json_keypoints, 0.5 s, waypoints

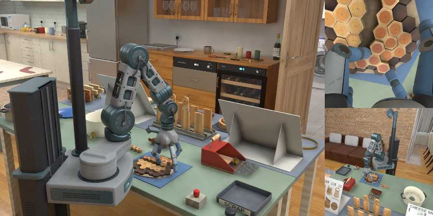R 298 298 43, 0 -1 -100, 89 46 -1, 47, tips 0 -34 157, 103 0 153, 0 32 157, -103 0 153. Base. Camera 416 -1137 765, -9 95 -31, 100 10 0
{"arm": {"points": [298.2, 299.0, 163.5, 268.0, 282.8, 43.7, 327.6, 313.6, 43.3], "thumb": [0.0, -33.9, 157.1], "index": [102.8, 0.0, 153.3], "middle": [0.0, 32.2, 157.1], "ring": [-102.9, 0.0, 153.2]}, "base": [0.0, 0.0, 0.000]}

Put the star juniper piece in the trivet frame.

{"arm": {"points": [297.8, 298.9, 159.4, 274.1, 286.1, 39.5, 320.7, 310.2, 39.2], "thumb": [0.0, -29.4, 155.9], "index": [103.3, 0.0, 153.2], "middle": [0.0, 25.5, 154.8], "ring": [-103.5, 0.0, 153.1]}, "base": [-0.2, 0.0, 0.000]}
